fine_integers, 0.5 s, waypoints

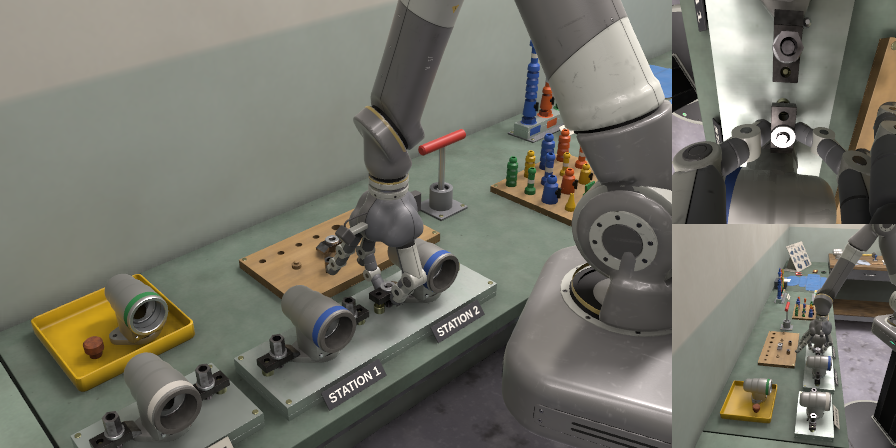R 421 -131 884, 2 0 -100, 92 -40 2, 19, tips 0 -24 175, 30 105 173, 0 18 178, -30 95 176. Camera 28 748 1567, 42 -76 -50, -89 -46 -5
42107,-13133,88445,26206,17169,243,1905,0,-2387,17520,3034,10456,17250,0,1848,17780,-3034,9454,17603

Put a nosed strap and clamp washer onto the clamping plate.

42108,-13131,87245,26198,17171,259,475,0,-1123,17014,3034,10772,17036,0,-349,16843,-3034,9419,17618
